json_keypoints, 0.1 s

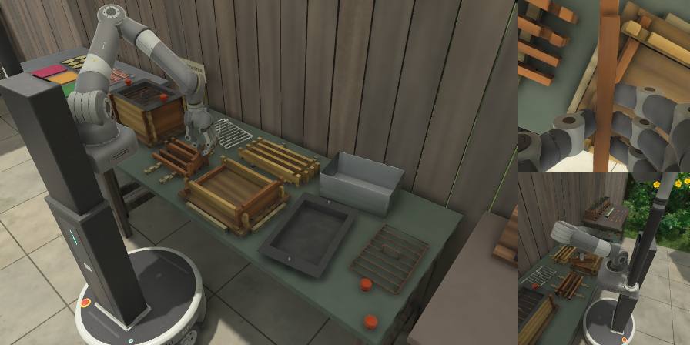R 379 -185 186, 0 -2 -100, 28 -96 2, 9, tips 0 -17 175, 30 15 178, 0 15 178, -30 15 178. Base. Camera -533 -1165 1016, 64 49 -59, 58 -81 -4
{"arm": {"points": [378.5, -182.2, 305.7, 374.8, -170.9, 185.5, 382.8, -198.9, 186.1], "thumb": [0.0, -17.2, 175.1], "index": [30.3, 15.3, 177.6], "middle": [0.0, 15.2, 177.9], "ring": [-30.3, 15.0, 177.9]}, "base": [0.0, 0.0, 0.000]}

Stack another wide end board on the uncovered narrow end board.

{"arm": {"points": [374.3, -192.4, 295.1, 373.8, -186.1, 174.8, 374.4, -206.1, 175.4], "thumb": [0.0, 8.5, 162.3], "index": [30.3, 1.3, 171.8], "middle": [0.0, 0.8, 171.9], "ring": [-30.3, -0.8, 171.1]}}
